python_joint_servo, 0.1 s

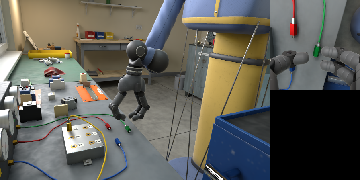R joints 19 10 -59 102 70 -108 171, 603 62 48, 13 5 -99, -99 1 -13, 22, tips 0 -23 158, 15 21 160, -15 21 160. Torso joints 891. Camera 933 647 391, -49 -81 -31, -86 51 5
arm.servo_j([0.334, 0.176, -1.031, 1.775, 1.214, -1.880, 2.985])
arm.gripper.move(0.022)
arm.move_thumb(0.000, -0.023, 0.158)
arm.move_index(0.015, 0.021, 0.160)
arm.move_middle(-0.015, 0.021, 0.160)
torso.move(0.891)

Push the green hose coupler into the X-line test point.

arm.servo_j([0.314, 0.162, -0.984, 1.739, 1.221, -1.899, 2.954])
arm.gripper.move(0.028)
arm.move_thumb(0.000, -0.026, 0.158)
arm.move_index(0.015, 0.025, 0.160)
arm.move_middle(-0.015, 0.024, 0.160)
